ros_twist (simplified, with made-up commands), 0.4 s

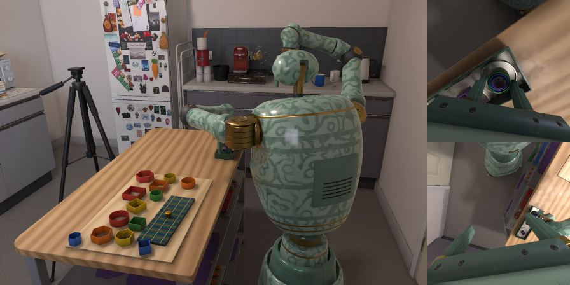R 387 -140 394, 0 0 -100, 0 100 0, 110. L 571 93 28, 1 0 -100, -17 99 0, 50. Base. Camera -890 733 695, 87 -34 -36, -37 -93 -2

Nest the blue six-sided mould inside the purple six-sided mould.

right_twist: {linear: {x: 0.000, y: 0.000, z: 0.000}, angular: {x: 0.00, y: 0.00, z: 0.00}}
right_gripper: {position: 0.110}
left_twist: {linear: {x: -0.040, y: 0.059, z: 0.085}, angular: {x: 0.00, y: 0.00, z: -0.04}}
left_gripper: {position: 0.047}
cmd_vel: {linear: {x: 0.000, y: 0.000}, angular: {z: 0.000}}
